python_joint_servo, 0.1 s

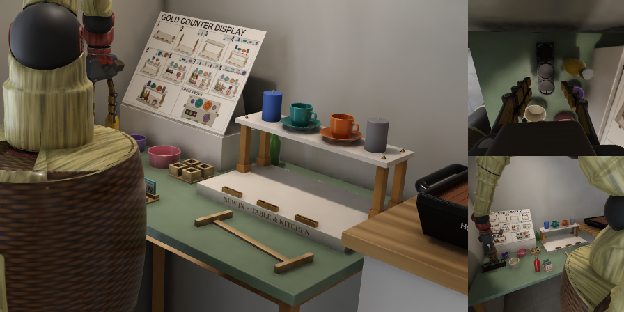R joints -29 37 30 71 -1 41 -48, 619 325 67, 1 -1 -100, 98 -22 1, 70. Torso joints 263. Base. Camera -961 -854 635, 85 41 -32, 45 -89 5
arm.servo_j([-0.508, 0.654, 0.525, 1.231, -0.014, 0.724, -0.832])
arm.gripper.move(0.070)
torso.move(0.263)
base.move(0.000, 0.000, 0.000)

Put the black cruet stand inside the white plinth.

arm.servo_j([-0.508, 0.670, 0.530, 1.225, -0.015, 0.711, -0.831])
arm.gripper.move(0.056)
